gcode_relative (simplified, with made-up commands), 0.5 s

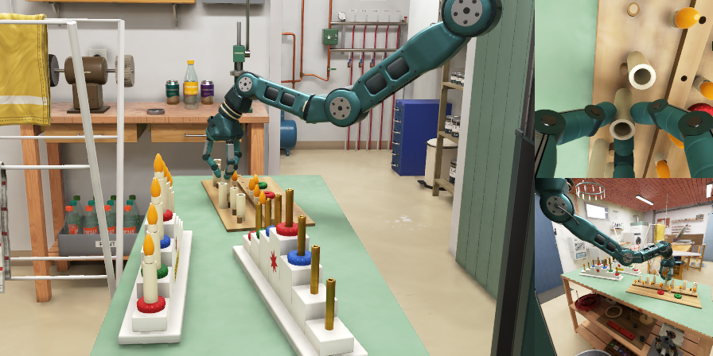R 639 -199 77, 0 0 -100, -100 3 0, 15, tips 0 -17 152, 14 8 151, -13 7 152. Base. Camera 343 1350 479, 11 -96 -25, -99 -12 1

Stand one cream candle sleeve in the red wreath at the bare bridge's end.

G91 G1 X0.3 Y0.1 Z30.3 A0.0 B0.0 C0.0 S0.1
